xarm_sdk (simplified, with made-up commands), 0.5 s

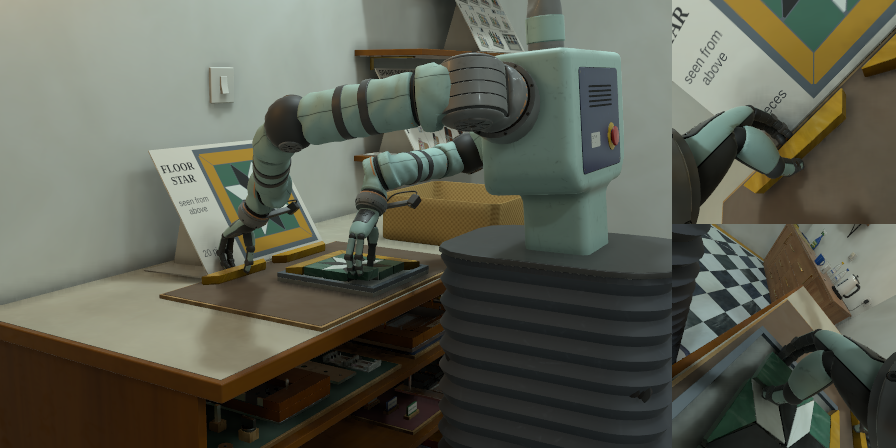R 365 49 51, 0 0 -100, -2 100 0, 40, tips 12 12 105, 20 65 105, 6 65 105. L 635 109 30, 0 0 -100, -100 1 0, 31, tips 13 -18 105, 20 -61 105, 6 -61 105. Base. Camera -441 1390 423, 54 -83 -18, -84 -54 0
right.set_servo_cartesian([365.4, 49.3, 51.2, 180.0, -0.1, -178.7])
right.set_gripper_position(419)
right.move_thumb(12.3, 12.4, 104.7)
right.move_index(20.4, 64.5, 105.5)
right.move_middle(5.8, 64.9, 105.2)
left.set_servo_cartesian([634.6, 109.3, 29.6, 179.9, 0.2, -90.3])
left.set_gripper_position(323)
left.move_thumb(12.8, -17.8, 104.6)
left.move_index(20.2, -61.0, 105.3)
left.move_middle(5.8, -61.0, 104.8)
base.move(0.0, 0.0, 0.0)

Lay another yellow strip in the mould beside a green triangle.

right.set_servo_cartesian([365.4, 49.3, 51.5, 180.0, -0.1, -178.7])
right.set_gripper_position(485)
right.move_thumb(12.2, 8.9, 104.8)
right.move_index(20.4, 68.1, 105.5)
right.move_middle(5.6, 68.3, 105.4)
left.set_servo_cartesian([634.6, 109.2, 29.9, 179.9, 0.2, -90.3])
left.set_gripper_position(86)
left.move_thumb(12.9, -22.8, 104.7)
left.move_index(19.8, -55.5, 105.0)
left.move_middle(5.3, -55.5, 105.4)
base.move(0.0, -0.1, 0.0)
